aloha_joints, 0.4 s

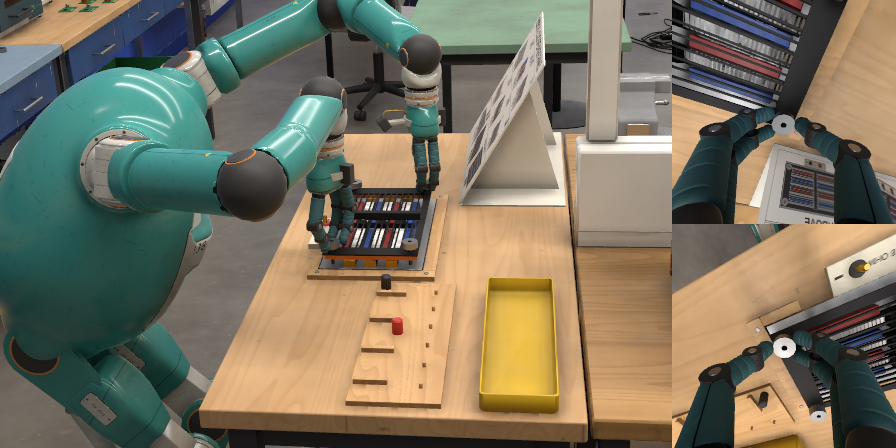R joints 112 75 -63 129 -75 94 -163, 391 -167 55, 0 0 -100, 43 90 0, 21, tips 0 -20 146, 12 18 146, -12 17 147. L joints 136 54 -98 91 -67 80 164, 538 93 55, 0 1 -100, -21 98 1, 21, tips 0 20 145, 12 -19 146, -12 -17 147. Torso joints 364. Base. Camera 576 -1830 779, -10 92 -39, 100 8 -6
[2.380, 0.943, -1.712, 1.591, -1.178, 1.403, 2.856, 0.17, 0.000, 0.020, 0.145, 0.012, -0.019, 0.146, -0.012, -0.017, 0.147, 1.954, 1.303, -1.093, 2.258, -1.306, 1.649, -2.839, 0.16, 0.000, -0.020, 0.146, 0.012, 0.018, 0.146, -0.012, 0.017, 0.147, 0.364, 0.000, 0.000, 0.000]

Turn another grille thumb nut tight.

[2.362, 0.945, -1.685, 1.594, -1.195, 1.416, 2.665, 0.15, 0.000, 0.022, 0.145, 0.012, -0.012, 0.146, -0.012, -0.015, 0.146, 1.960, 1.302, -1.101, 2.260, -1.306, 1.644, -2.638, 0.14, 0.000, -0.022, 0.146, 0.012, 0.010, 0.147, -0.012, 0.016, 0.147, 0.364, 0.000, 0.000, 0.000]
